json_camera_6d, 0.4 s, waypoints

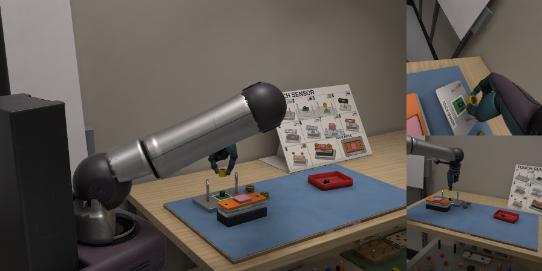R 57 102 1368, 1 97 26, -90 -10 42, 9, tips 15 30 124, 16 64 125, 7 45 63, -10 43 55, -22 42 51. Base. Camera 571, -1 -96 -26
{"arm": {"position": [0.057, 0.102, 1.368], "rotation": [-0.437, 0.236, -0.868, -0.899, -0.104, 0.425], "gripper": 0.009, "thumb": [0.015, 0.030, 0.124], "index": [0.016, 0.064, 0.125], "middle": [0.007, 0.045, 0.063], "ring": [-0.010, 0.043, 0.055], "little": [-0.022, 0.042, 0.051]}, "base": [0.000, 0.000, 0.000]}

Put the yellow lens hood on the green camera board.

{"arm": {"position": [0.057, 0.122, 1.373], "rotation": [-0.437, 0.247, -0.865, -0.899, -0.107, 0.424], "gripper": 0.000, "thumb": [0.016, 0.040, 0.121], "index": [0.017, 0.054, 0.122], "middle": [0.007, 0.045, 0.063], "ring": [-0.010, 0.044, 0.055], "little": [-0.021, 0.041, 0.051]}, "base": [0.000, 0.000, 0.000]}
